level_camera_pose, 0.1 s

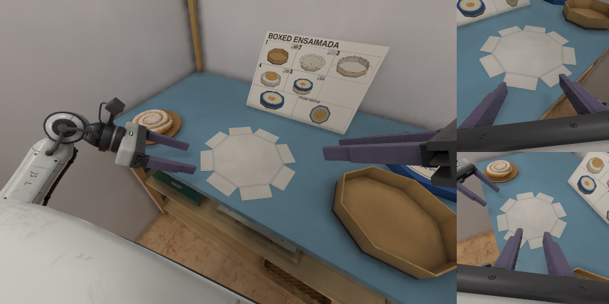R 200 218 205, -45 67 59, 85 12 51, 40. L -119 367 314, 80 57 18, 34 -18 -92, 102. Base. Camera 436, 0 74 67, 100 0 0
R550554301455567559585512551040 L470592328580557518534482408102 B500500500

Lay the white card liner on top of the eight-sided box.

R551557304465570562592513537040 L475594330577562515530486406102
